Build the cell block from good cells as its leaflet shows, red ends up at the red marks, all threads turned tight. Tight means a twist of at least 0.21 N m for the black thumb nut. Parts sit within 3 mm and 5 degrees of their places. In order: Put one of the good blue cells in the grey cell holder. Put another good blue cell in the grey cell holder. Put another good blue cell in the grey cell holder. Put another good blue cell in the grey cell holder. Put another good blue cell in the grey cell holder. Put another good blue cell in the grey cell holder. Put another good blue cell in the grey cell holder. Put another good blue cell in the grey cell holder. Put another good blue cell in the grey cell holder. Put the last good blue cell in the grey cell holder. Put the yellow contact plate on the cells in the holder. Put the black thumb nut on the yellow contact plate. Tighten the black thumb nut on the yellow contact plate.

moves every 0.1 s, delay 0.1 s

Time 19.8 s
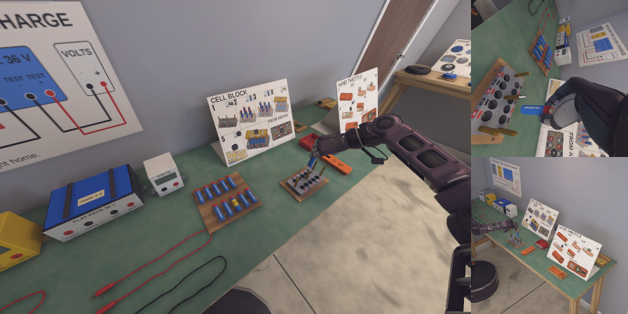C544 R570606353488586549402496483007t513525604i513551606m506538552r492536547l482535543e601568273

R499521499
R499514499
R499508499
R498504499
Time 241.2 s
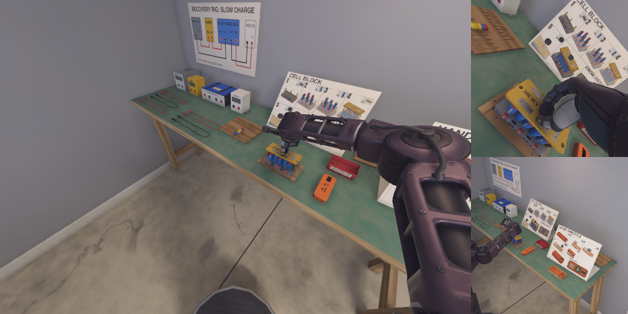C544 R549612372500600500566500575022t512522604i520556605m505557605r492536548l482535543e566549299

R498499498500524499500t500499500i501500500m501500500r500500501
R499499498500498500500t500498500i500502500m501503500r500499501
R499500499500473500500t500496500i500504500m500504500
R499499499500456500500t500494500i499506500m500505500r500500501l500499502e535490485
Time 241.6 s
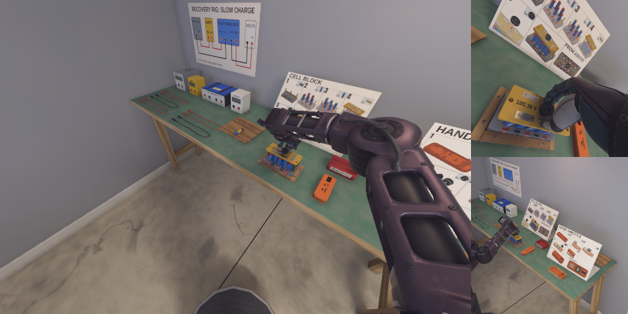C544 R549613372501600500580500560027t513520604i520558605m506560605r492535548l482535543e565548300

R499499499500450500500i500506500r500500502l500499503
R499499499500448501500i500503500m500502500r500499505l500499502
R499499499500449501500i500501500l501498503
R499499499500451501500r500500503e524507487
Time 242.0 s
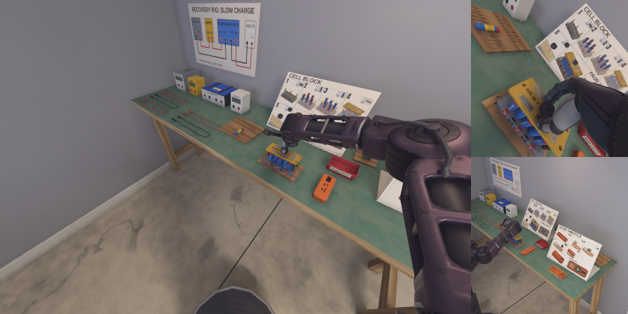C544 R548613372501600499525501597037t512515604i520564605m506564605r492535552l482534546e578547294

R499499500501454500500r500500502l501499502
R499498501501456500500r500500502
R499498501501457500500l500500501
R500498500500456501500
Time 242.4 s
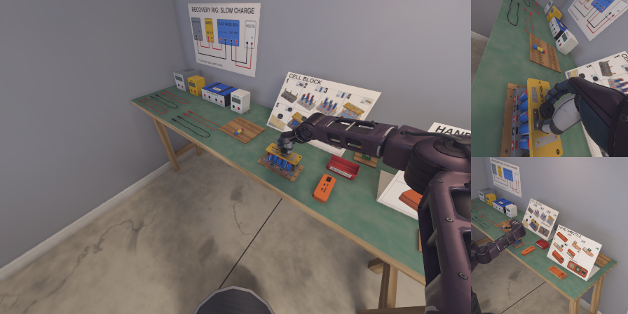C544 R548613372501600499463501593037t512514604i520564605m506564605r492534555l483532548e583554291

R500499500500454501500
R499500500500454500500t500503500i500497500m500496500r500499501l500501501
R498500499501464500500t500507500i500493500m500494500
R497500498501479500500t501515498i499493499m499493498r500500499l500501500
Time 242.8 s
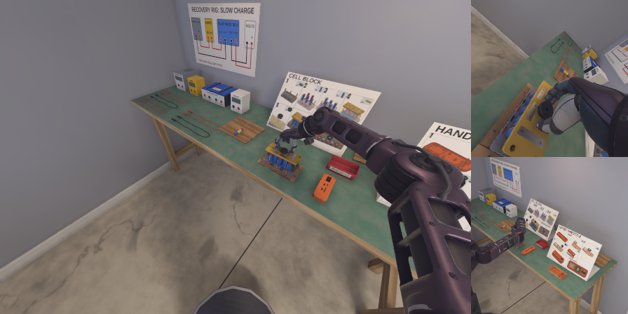C544 R548613372501600499417501555034t512516604i520562605m506562605r492534556l482532549e573563297

R499499498501491500500t500504500i500495500m500495500r499500500l500500501
Rt500497500i500496500m500496500
Rt501510498i500495499m500495499r500500499l501500500
Rt503529490i498487496m499487494r500500498l500500498
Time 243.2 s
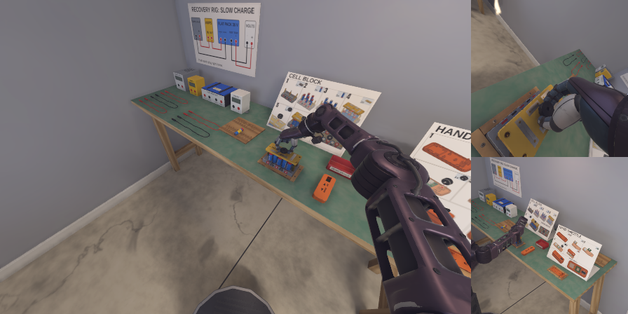C544 R548613372500600500410500544026t513518604i520557605m505557605r491534556l482533550e570564298

Rt505542479i497480492m499481490r500500497l501500498
Rt505541478i497480492m499480490l501500498
R499499500500501500500t505541477i497477491m499478489r500500498l501500498
R499499500500511499500t505540478i498478491r500500498l500500498
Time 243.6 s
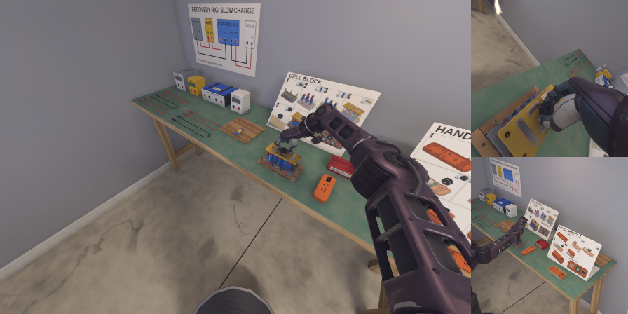C544 R548613372500600500410500544021t513523604i519556605m505557605r491534553l483533548e570564298

R499499500500523499500t504538480m500479490r500500498l500500498
R499499499500531500500t503536483i500480493m499482492r500500498l500500498
R499499499500533501500t502532486i497485495m497484494r500500498
R499499499501533500500t504528489i497488496m496486494r500501498l500501498
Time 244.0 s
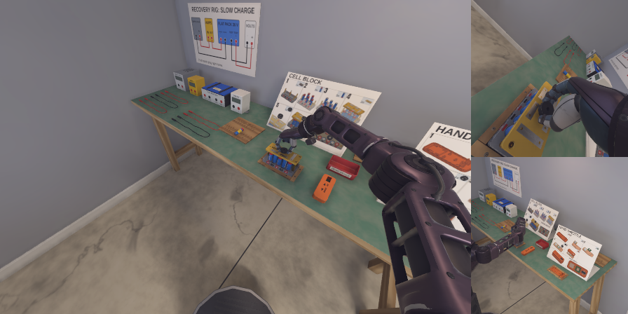C544 R548613372501600499428501570021t511522604i521555605m506557605r492533550l482533545e581561292

R499499499501531500500t504522493i498490497m501488496r500501498
R499500499500531500500t505519494i498491497m501489496e504479497
R499500499500530501500t505518494r500501499l500501499
R499499499500530501500t505514497i498494499m500491497r500501499
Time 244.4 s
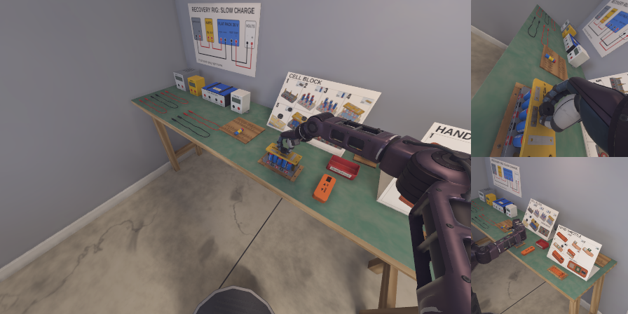C544 R548612372501600500464500593022t510522604i521555605m505557605r492534548l482534544e583553291

R499500499500529500500t505515496i498493498
R499500499500521500500t506522493i498490497m499488495r500501499e492490505
R499500499500511500500t507525491i498488496m499486494
Rt508528489i497487495m499484493
